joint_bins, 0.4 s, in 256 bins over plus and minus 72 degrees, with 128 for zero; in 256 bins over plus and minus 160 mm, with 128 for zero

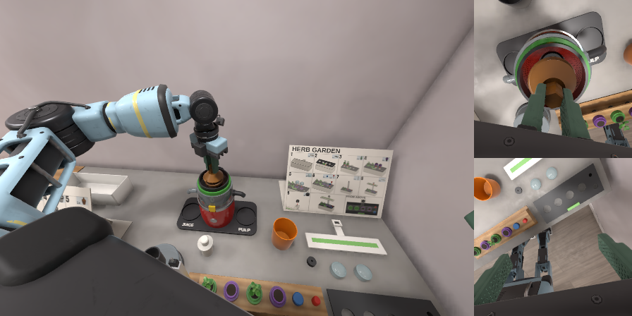R joints -3 135 43 116 -45 85 -132, 348 -257 1245, 0 0 -100, 0 -100 0, 110. L joints 113 52 -94 104 96 -91 39, 469 272 1067, 1 -2 -100, -21 -98 1, 19. Torso joints 488. Base. Head 23 38. Camera 132 34 1424, 72 31 -61, 40 -92 0

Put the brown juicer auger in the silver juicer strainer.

128 128 128 128 128 128 128 255 122 128 126 129 123 133 128 0 128 128 128 128 128 128
